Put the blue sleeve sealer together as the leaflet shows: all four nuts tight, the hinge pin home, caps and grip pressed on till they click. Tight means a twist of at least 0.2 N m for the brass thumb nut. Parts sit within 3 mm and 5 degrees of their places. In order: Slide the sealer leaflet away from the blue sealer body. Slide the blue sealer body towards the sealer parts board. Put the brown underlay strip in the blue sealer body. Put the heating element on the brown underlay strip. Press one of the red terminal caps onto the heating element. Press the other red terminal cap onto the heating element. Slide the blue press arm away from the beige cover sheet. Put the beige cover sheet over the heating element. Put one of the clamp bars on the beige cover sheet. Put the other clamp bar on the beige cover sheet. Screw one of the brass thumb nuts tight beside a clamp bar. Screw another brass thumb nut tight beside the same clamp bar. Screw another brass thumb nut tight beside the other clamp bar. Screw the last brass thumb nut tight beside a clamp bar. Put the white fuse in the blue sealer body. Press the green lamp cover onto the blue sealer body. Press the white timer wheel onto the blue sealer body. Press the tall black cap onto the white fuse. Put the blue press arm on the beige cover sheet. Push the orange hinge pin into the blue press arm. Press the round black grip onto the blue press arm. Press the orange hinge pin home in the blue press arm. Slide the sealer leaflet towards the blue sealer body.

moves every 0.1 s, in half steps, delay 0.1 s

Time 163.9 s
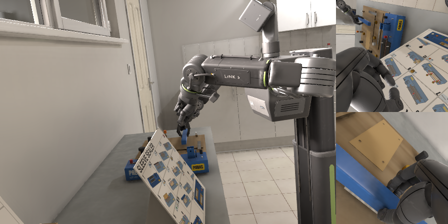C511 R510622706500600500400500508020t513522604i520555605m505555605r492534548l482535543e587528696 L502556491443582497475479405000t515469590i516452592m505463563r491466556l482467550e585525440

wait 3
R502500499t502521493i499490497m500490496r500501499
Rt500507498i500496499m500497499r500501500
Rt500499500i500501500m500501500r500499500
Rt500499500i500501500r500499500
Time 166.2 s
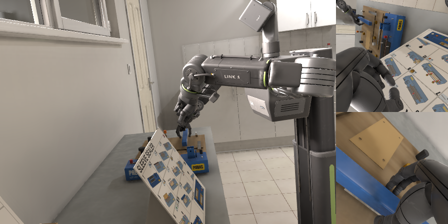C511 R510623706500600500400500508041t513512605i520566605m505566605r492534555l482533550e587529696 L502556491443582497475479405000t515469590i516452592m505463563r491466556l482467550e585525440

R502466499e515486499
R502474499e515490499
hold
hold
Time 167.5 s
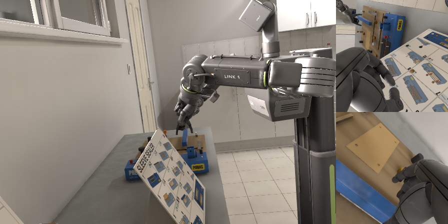C511 R510618706500600500400500508057t512493604i515587605m504537571r492534555l482533550e590526696 L502556491443582497475479405000t515469590i516452592m505463563r491466556l482467550e585525440

Rm500500497
hold
hold
Rm500500499
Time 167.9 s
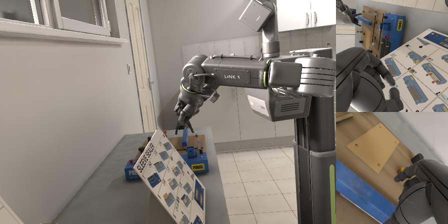C511 R510618706500600500400500508061t512490603i513589604m505537563r492534555l482533550e590526696 L502556491443582497475479405000t515469590i516452592m505463563r491466556l482467550e585525440

R502492499t501505501i500491499
R502476499t501509500i500484491
R502454499t500511496i500483488
R502428499t500513489i501488489
R501410497t500512487i501490494
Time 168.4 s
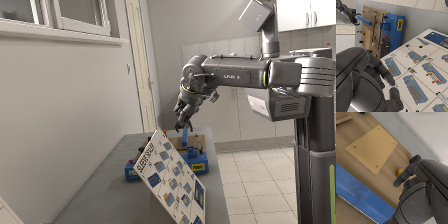C511 R510614706500600500400500508044t513498603i513573597m505537563r492534555l482533550e591525696 L502556491443582497475479405000t515469590i516452592m505463563r491466556l482467550e585525440

R501400497t500511490i501491498
R501406497t500511495i500496500
R502422499t500503500i500498500
R502448499t500505499i501493498m500500498r500500499l500500499
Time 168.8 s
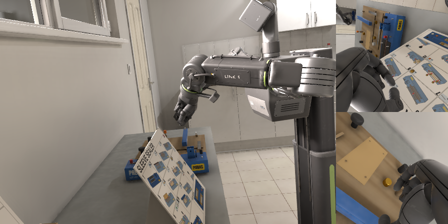C511 R510598706500600501400500508024t513513591i514562591m505537563r492534555l482533550e597518694 L502556491443582497475479405000t515469590i516452592m505463563r491466556l482467550e585525440

R503472501t500502500i500498500m501500500r499500500l501500500
Rt501503499l501500500
Rt501500500i500501501m500500501r500500501l500500501
Rt501501500i500501501
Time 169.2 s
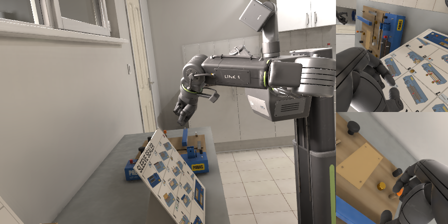C511 R510592706500600500400500508018t513517591i514559591m506537562r491534555l482533550e599516693 L502556491443582497475479405000t515469590i516452592m505463563r491466556l482467550e585525440

Rt500501500i500501500
B500499500
B498494501
B496485503
B494476506
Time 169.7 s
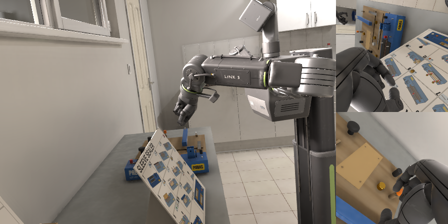C511 R510592706500600500400500508018t514518591i514561591m505537562r492534556l482533550e599516694 L502557492443582497475479405000t515469590i516452592m505463563r491466556l482467550e585525441

B492468507
B490461508
B488454510
B486448512
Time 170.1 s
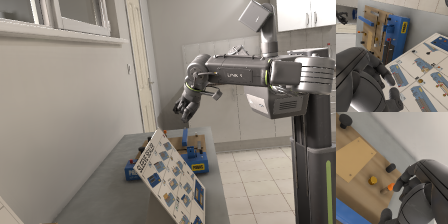C511 R510592717500600500400500506018t514518591i514561591m505537562r492534556l482533550e599516706 L506557502443582496477479405000t515469590i516452592m505463563r491466556l482467550e590525453

B485443513
B484439513
B483435514
B483432515
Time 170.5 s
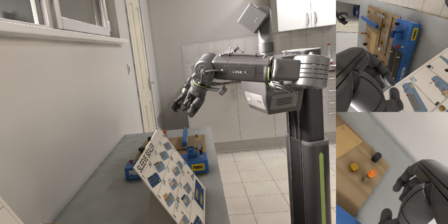C511 R508592736500600500400500503018t514518591i514561591m505537562r492534556l482533550e598516729 L512557522443582494480479404000t515469590i516452592m505463563r491466556l482467550e598525476

B483431516
B482431515
B482432515
B483434515
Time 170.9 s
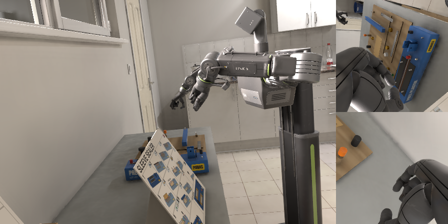C511 R505592761500600500400500498018t514518591i514561591m505537562r492534556l482533550e595516757 L519556547443582491484479403000t515469590i516452592m505463563r491466556l482467550e606525504

B484437514
B485440513
B486445512
B488451511
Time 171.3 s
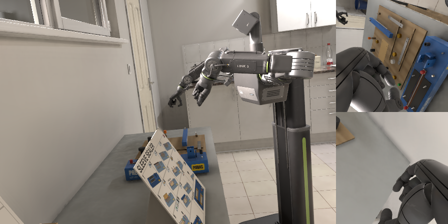C511 R502592783500600500400500494018t514518591i514561591m505537562r492534556l482533550e592516783 L524556570444582489488479403000t515469590i516452592m505463563r491466556l482467550e613525531

B489458509
B491465508
B493473506
B495482504
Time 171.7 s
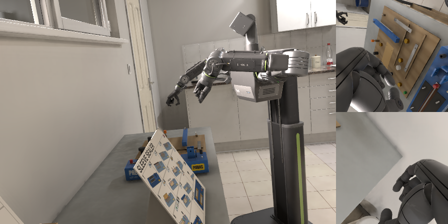C511 R499592799500600500400500491018t514518591i514561591m505537562r492534556l482533550e589516801 L527556586444582487491479403000t515469590i516452592m505463563r491466556l482467550e617525549

B497490502
hold
R503496495
hold
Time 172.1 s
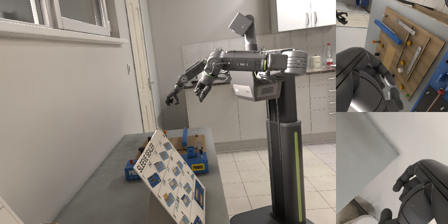C511 R498592803500600500400500491018t514518591i514561591m505537562r492534556l482533550e588516806 L528556590444582487492479403000t515469590i516452592m505463563r491466556l482467550e618525554

hold
hold
R502500501 L502500501
R502508499e500510500 L502510499e500510500
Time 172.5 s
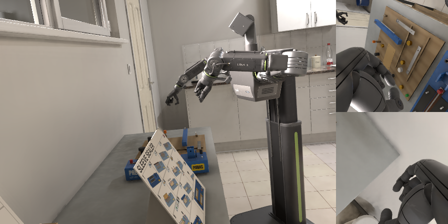C511 R498592802500600500400500491018t514518591i514561591m505537562r492534556l482533550e588516806 L528556590444582487492479403000t515469590i516452592m505463563r491466556l482467550e618525554

R502524499e500528500 L501526498e500526500
R502544499e498546501 L504544499e500544500
R502558499e498554501 L502556499e500554500
R502560499e496556501 L502560501e500556500
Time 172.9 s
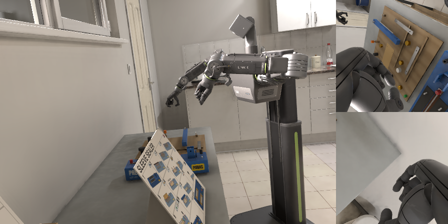C511 R498596803500600500400500491018t514518591i514561591m505537562r492534556l482533550e588519806 L528560590444582487492479403000t515469590i516452592m505463563r491466556l482467550e618529554

R502556499e498552501 L502556499e500554500
R502540499e502548499 L504542499e500548500
Re504530499 Le498530501
hold
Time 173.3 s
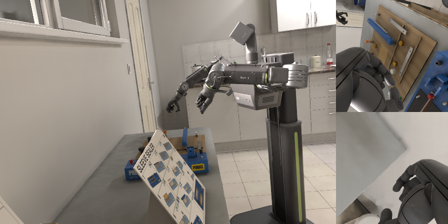C511 R498606803500600500400500491018t514518591i514561591m505537562r492534556l482533550e587529806 L528570590444582487492479403000t515469590i516452592m505463563r491466556l482467550e618538554

hold
hold
hold
R501500498 L501502502
R496500487500502500500 L496506514502496499500
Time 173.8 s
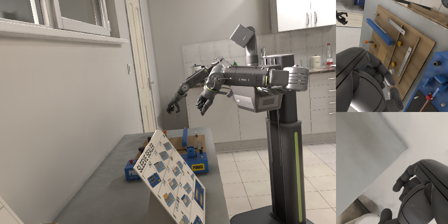C511 R498606803500600500400500491018t514518591i514561591m505537562r492534556l482533550e588530806 L528571590444582487492479403000t515469590i516452592m505463563r491466556l482467550e618540554

R489498470499504498500 L490514528505490496500t500503500i499497500
R477496444499506498500 L480524552509480495500t500509501i499492500
R467496422499508496500 L470534574513472494500t499513501i498488500
R456496402499512496500 L463544592517466493500
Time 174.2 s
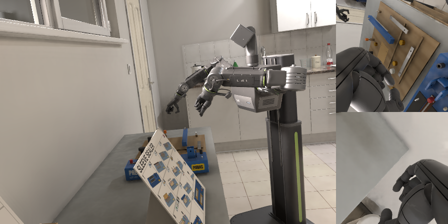C511 R496606798501600500400501493018t514518591i514561591m505537562r492534556l482533550e585530805 L526573594446583486497481402003t514472591i515449592m505463563r491466556l482467550e616539554

R451494389499514496500 L458550604520462490500e426474518
R447494384499514496500 L456552611520460490500t500502499
R446492382499516498500 L456552611520458490500
R446492382499516498500 L456554613520458490500
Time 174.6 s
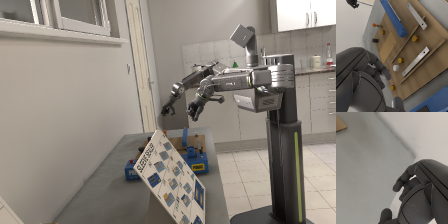C511 R488606780504600500400504500018t514518591i514561591m505537562r492534556l482533550e576537806 L519582611455588483518491402018t514482591i514440592m505463563r491466556l482467550e603535557

R448492380499516498500 L456554613522460491500
R448492380499514496500 L456554613522460491500
R448494380498514494500e394618429 L456554611522460491500
R448494380498514494500e391572420 L454552612521458492500
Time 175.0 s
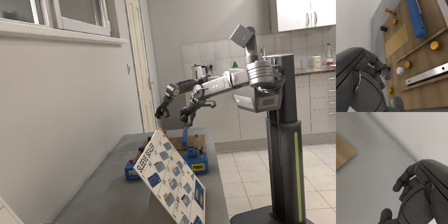C511 R478605760506600499401506509018t514518591i514561591m505537562r492534556l482533550e562560801 L511592630465592484541500409018t514482590i514439592m505463563r491466556l482467550e585531565

R447494378501514496500e391514420 L454552612521458492500
R449492377501514498500e395472421 L454552612521458492500
R448490380501514498500e400448417 L456552611522458491500
R448490382499514498500e406442409 L455552609522458491500
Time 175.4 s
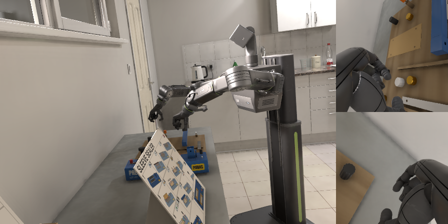C511 R469604739510600497402510518018t514518591i514561591m505537562r492534556l482533550e543567788 L503601649475596487563506422018t514482590i514439592m505463563r491466556l482467550e567536578

R448490382499514496500e414448398 L455554609521458492500
R448492382499514496500e420458386 L453554610521458492500
R448498382499514496500e431460379 L455554609521458492500
R452518387499514498500e443462377 L457550602519460492500
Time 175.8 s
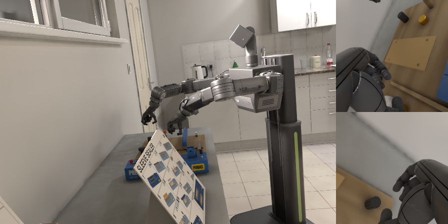C511 R459603718512599497404513526018t514518591i514561591m505537562r492534556l482533550e528558771 L495611669484599494580509441018t514482590i514439592m505463563r491466556l482467550e554548593

R457542398499512498500e453470376 L463544592517464493500
R468568422e470492398 L472534573513472496500
R478580446498504501500e481512420 L480524554512478497500
R489574470 L490514528
